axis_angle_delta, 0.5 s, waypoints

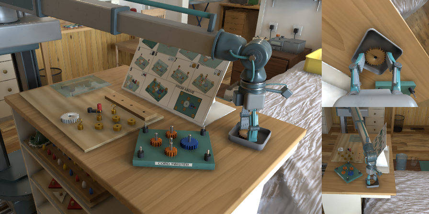R 1072 275 22, 7 2 -100, 71 -71 4, 57. Base. Camera 1342 -390 430, -61 66 -44, 73 69 2

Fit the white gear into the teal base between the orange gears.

position: -2.7 -4.7 6.7; rotation: -0.30 0.60 0.74 0.7
base: 0.0 0.0 0.0
